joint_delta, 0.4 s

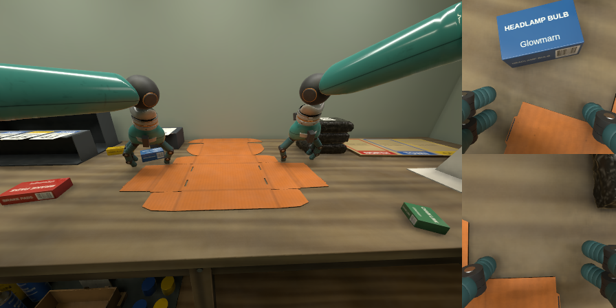R joints 92 44 -94 59 79 -55 131, 687 -257 844, 39 -13 -91, 0 -99 14, 77, tips 0 -48 146, 12 46 147, -12 46 147. L joints 73 36 -53 63 41 -81 144, 671 241 844, 38 26 -89, 29 -95 -15, 78, tips 0 48 145, 12 -47 147, -12 -47 147. Torso joints 470. Base. Head -2 23. Camera 200 -4 1057, 92 -4 -38, -4 -100 0

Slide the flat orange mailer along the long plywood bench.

R501509497520492497513501t500499500i500500500m500500500 L497504500513499493504499t500500500i500500500m500500500 T499 B500500500
